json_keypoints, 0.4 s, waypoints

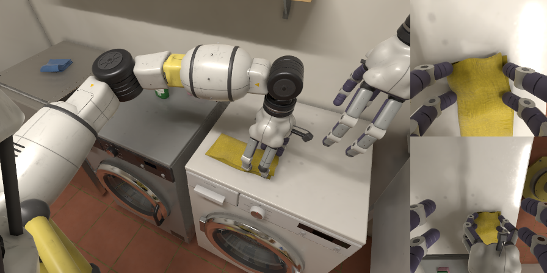R 823 -83 250, -4 17 -98, -97 -25 0, 149, tips 29 -87 234, 29 87 235, -29 88 235, -29 -88 234. L 741 85 31, 2 2 -100, -100 -10 -2, 86, tips 30 54 234, 29 -58 234, -29 -54 234, -29 58 234. Camera 230 -129 704, 49 48 -73, 67 -74 -4
{"right": {"points": [828.4, -103.7, 368.1, 905.1, -62.1, 250.2, 741.4, -103.9, 249.9], "thumb": [29.5, -87.3, 234.4], "index": [29.5, 87.3, 235.1], "middle": [-29.5, 87.5, 235.0], "ring": [-29.5, -87.8, 234.4]}, "left": {"points": [739.2, 81.8, 150.7, 688.8, 79.6, 29.7, 793.9, 89.7, 31.8], "thumb": [29.6, 53.6, 233.8], "index": [29.5, -57.5, 234.2], "middle": [-29.5, -53.6, 234.0], "ring": [-29.5, 57.9, 233.8]}}

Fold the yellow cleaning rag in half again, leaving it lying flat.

{"right": {"points": [828.4, -103.7, 368.1, 905.4, -62.0, 250.1, 741.1, -104.0, 249.8], "thumb": [29.5, -87.8, 234.8], "index": [29.5, 87.7, 235.0], "middle": [-29.5, 87.9, 234.9], "ring": [-29.5, -87.5, 234.9]}, "left": {"points": [739.2, 82.0, 172.3, 683.0, 79.3, 51.2, 799.6, 90.5, 53.5], "thumb": [29.6, 62.6, 234.8], "index": [29.5, -63.5, 235.2], "middle": [-29.5, -63.3, 235.0], "ring": [-29.5, 63.6, 234.8]}}
